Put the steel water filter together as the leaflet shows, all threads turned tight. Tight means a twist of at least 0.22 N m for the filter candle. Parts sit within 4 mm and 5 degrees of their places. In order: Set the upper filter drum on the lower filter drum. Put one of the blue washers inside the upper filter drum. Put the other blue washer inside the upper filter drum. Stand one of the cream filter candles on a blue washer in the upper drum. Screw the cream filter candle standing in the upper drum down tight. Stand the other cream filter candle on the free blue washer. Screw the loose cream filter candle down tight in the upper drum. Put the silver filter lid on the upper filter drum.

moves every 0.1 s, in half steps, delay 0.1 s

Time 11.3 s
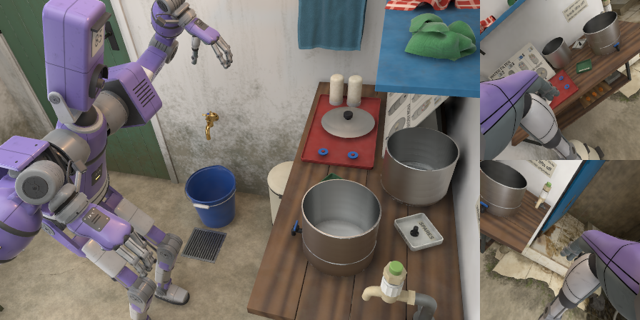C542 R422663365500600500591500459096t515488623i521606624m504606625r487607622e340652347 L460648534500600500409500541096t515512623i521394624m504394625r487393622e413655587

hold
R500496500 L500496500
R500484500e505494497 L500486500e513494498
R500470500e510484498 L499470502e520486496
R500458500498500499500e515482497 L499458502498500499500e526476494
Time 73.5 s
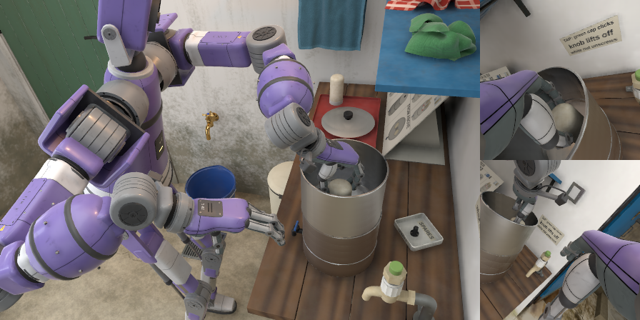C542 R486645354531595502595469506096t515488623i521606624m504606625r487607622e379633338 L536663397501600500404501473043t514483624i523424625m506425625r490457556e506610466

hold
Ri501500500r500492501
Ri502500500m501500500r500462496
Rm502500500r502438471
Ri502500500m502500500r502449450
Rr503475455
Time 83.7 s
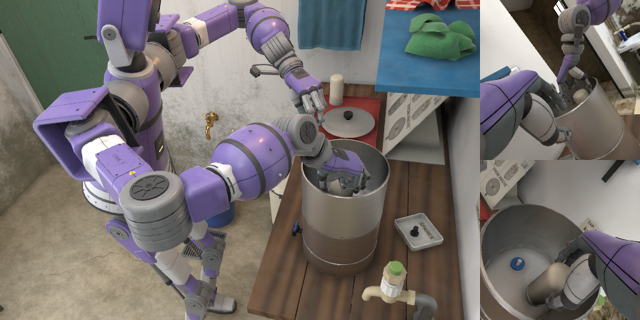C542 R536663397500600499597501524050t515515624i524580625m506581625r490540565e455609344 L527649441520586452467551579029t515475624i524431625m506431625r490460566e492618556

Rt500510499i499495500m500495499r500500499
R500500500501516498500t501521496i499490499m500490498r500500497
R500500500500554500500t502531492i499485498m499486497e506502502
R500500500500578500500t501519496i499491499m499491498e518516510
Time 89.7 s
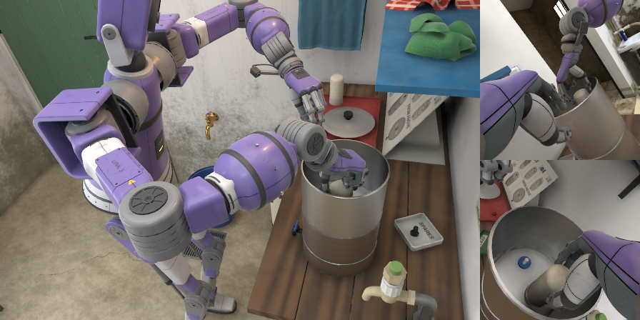C542 R537663397500600499594500533047t515516624i524578625m506579625r490540566e454614343 L527649441520586452467551579029t515475624i524431625m506431625r490460566e492617556

R500502500500596500500t501503500i500498500m500498500r500500499
R500500500500600500500t501499500i500499500m500499500
R500500500501566498500t501498500i500501500m500500499
R500500500500518500500t501497500i500501500m500501499
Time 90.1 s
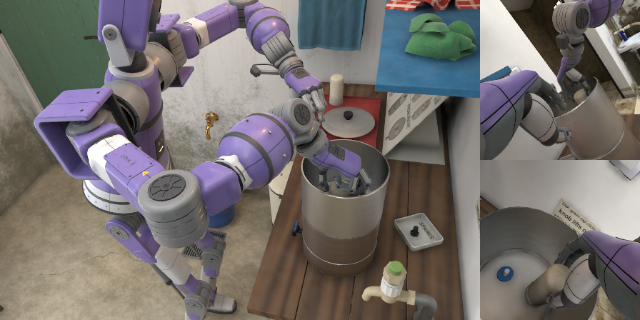C542 R537663397500600500595500468047t515516624i524578625m507580625r490540565e460613348 L528649441520586452467551579029t515475624i524431625m506431625r490460566e492618556

R498500499499458502500
R498500499500414500500t500499500
R498500499500402500500
R500500500501406498500m500499500e472494481
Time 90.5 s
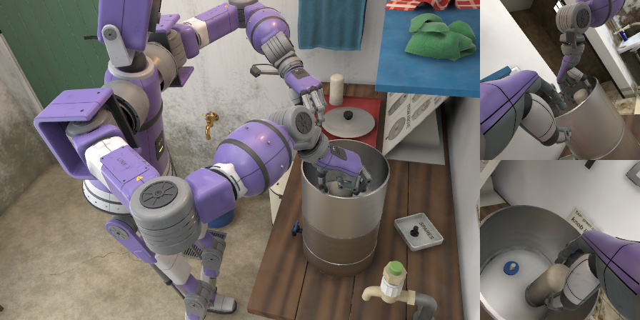C542 R536663397499600500600501504051t516514624i524579625m507581625r490540565e458614345 L527649441520586452467551579029t515475624i524431625m506431625r490460566e492618556

R502498501501430498500t499503500m500496501r500500501
R503496500501466498500
R500500500501510498500t500503500i499498500m499500500
R500500500500554500500t500513498i499493499m500496499r500500498e505502504
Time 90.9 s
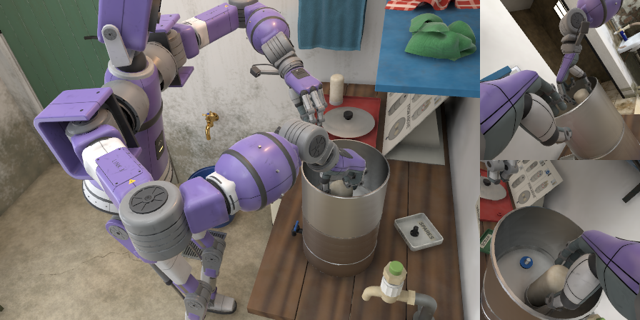C542 R537663397500600500591500542048t516515624i524579626m507578625r490540566e454613343 L528649441520586452467551579029t515475624i524431625m506431625r490460566e492618556

R500502500502580501500t501523495i499488498m500491497r500500497
R502502501500598500500t502517497i499491499m500492498r500500497
R502500501500600500500t503511498i499494499m500495499r500500497
R500498500498564499500t502507500i499496500m500497500r500500497
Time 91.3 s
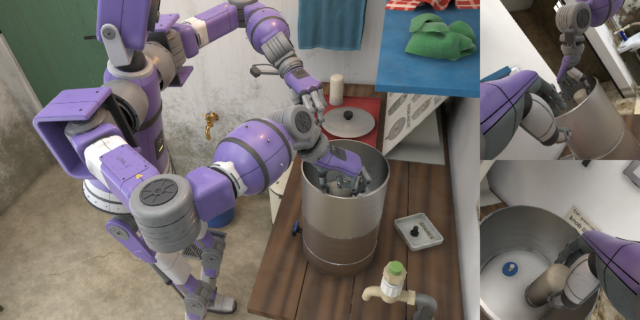C542 R537663397500600500599500483044t514518624i524577625m506579625r490540563e458613346 L527649441520586453467551579029t515475624i524431625m506431625r490460566e492617556

R500500500498526499500t502504500i499497500m500498500r500500497
Rt502502500i500498500m500499500r500501497
Rt502502500i500499500
R500500500t501501500m500499500r500501500
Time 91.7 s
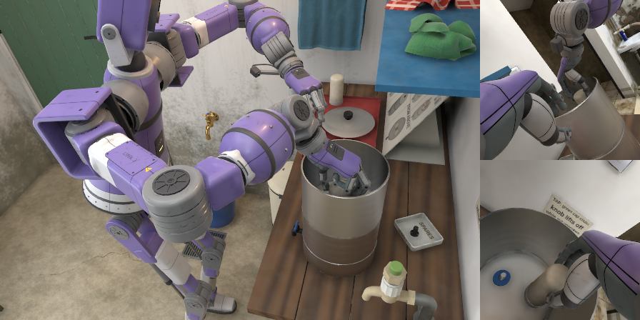C542 R537663397501600500593499464046t515517624i524578626m506579625r490541559e462612349 L527649441520586452467551579029t515475624i524431625m506431625r490460566e492617556

Rt501500500i499499500m500500499r500500502
Ri500499500m500500499r500500501
Rt500501500i501500500m500499500r500500499
R500500500500474500500t500499500i500501500m500501501
R499500502502432501500i500502500m500502501
R498500499500406500500t500498500i500502500m500502500
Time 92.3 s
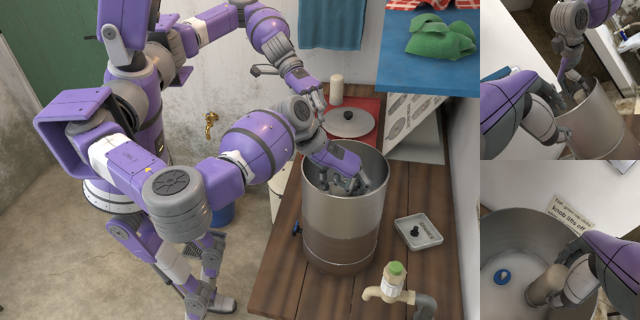C542 R537663397500600500596500470048t516516625i524578626m506580625r490541559e461612348 L528649441520586452467551579029t515475624i524431625m506431625r490460566e492617556

R500500497501404498500e464498474
R501500498501414498500t499502500i499496500m500497500r500499508
R503496500501450498500m500495500
R502500501500488500500m500495500
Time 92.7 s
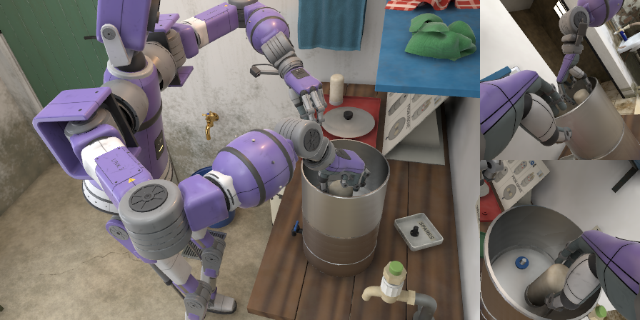C542 R537663397500600500593500537050t515515625i524579626m506581625r490541561e454613343 L527649441520586452467551579029t515475624i524431625m506431625r490460566e492617556

R500500500500532500500t500507499m500499499r500500501
R500500500500570500500t501515498i500495499m500496499r500500497e510498506
R500500500500590500500t501507499i500497499m500498499r500500498
R500500500500604500500t500498500i500499500m500499500r500500501
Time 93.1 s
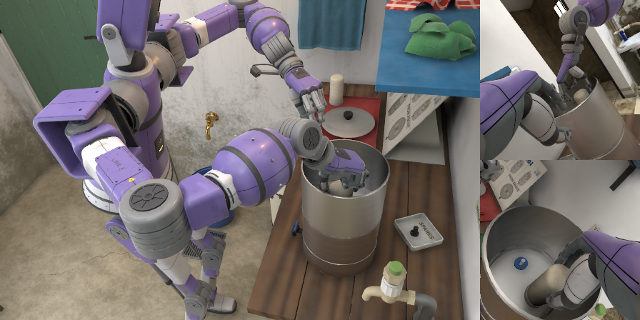C542 R537663397500600500598500520045t515517624i524577626m507579625r490540565e455613344 L527649441520586452467551579029t515475624i524431625m506431625r490460566e492617556

R502498501500584500500t500497500i499500500m500499500
R500498500500542500500t500496500i499501500m500500501
R498500499500486500500m500501500
R498502499500434500500i500501500
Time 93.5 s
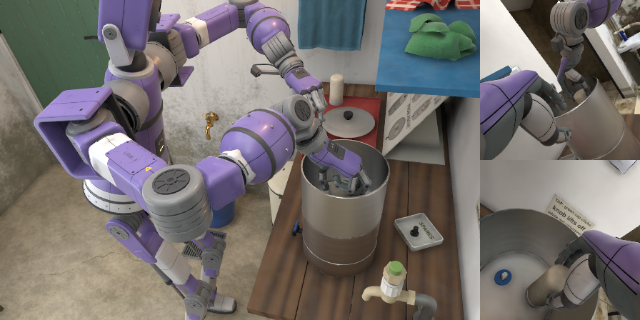C542 R537663397500600500593500464049t515515624i523578626m507580626r490540566e462612349 L528649441520586452467551579029t515475624i524431625m506431625r490460566e492617556

R498502499500406500500
R500500500501402498500e464502474
R502498501501414498500t500503500i500497500m500497500
R503496500501448498500t500505500i500498500m500498500
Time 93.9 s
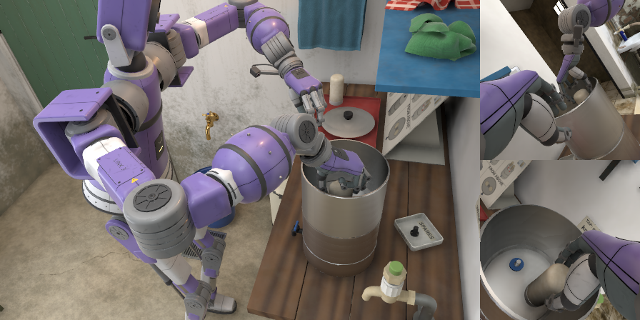C542 R536664397499600500598501521052t515513624i523579626m507581625r490540566e455613344 L527649441520586452467551579029t515475624i524431625m506431625r490460566e492617556

R500500500501488498500t501516498i500493499m499493498r500500498
R500500500500534500500t502525495i499489498m499489497r500500497
R500500500500568500500t501523495r500500497e512502508
R502500501500590500500t501510498i499495499m500495499r500500499
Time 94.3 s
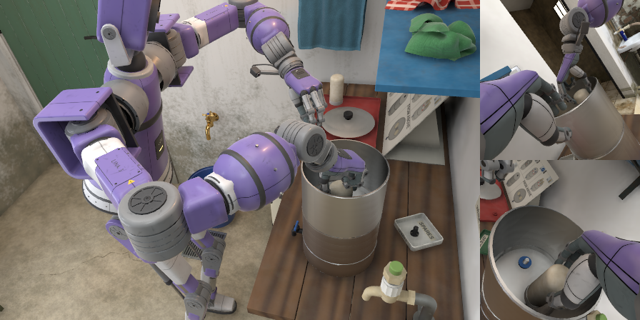C542 R536663397500600500594500534044t515517624i524576625m506578625r490540564e454613343 L527649441520586453467551579029t515475624i524431625m506431625r490460566e492617556

R502500501500602500500t500498500i500501500m501500500r500500502
R500498500501586498500
R500498500501544498500t500498500i500501500m500501500
R498500499500488500500t500498500i500501500m500501500
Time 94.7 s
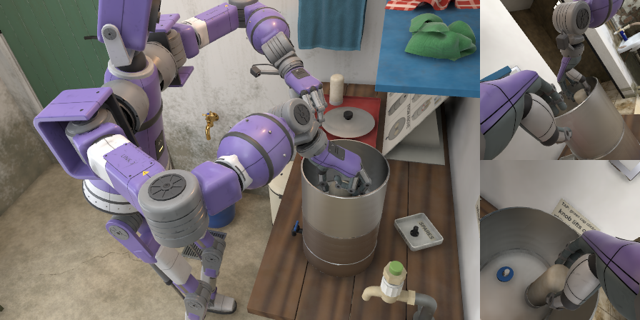C542 R537663397501600500595500469047t515516624i524578625m507579625r490540565e461613348 L528649441520586452467551579029t515475624i524431625m506431625r490460566e492617556

R498502499499432502500i500501500
R498502499499406502500m500501500
R500500500500406500500e466494476
R502498501501414498500t500503500i500497500m500497500r500500501
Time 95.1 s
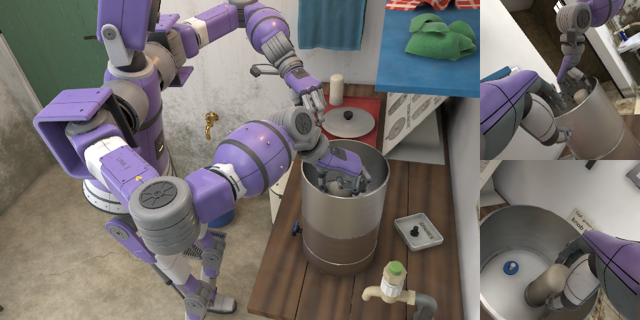C542 R537663397500600499600500504050t515514624i524579625m507580625r490540565e456614345 L527649441520586452467551579029t515475624i524431625m506431625r490460566e492617556

R502496501501446498500t500504500i500498500m500498500
R500500500503486500500t501515498i499494499m500494499r500500498
R500500500502534501500t501524495i499490498m499490497r500500497
R500500500500570500500r500500497e512498508
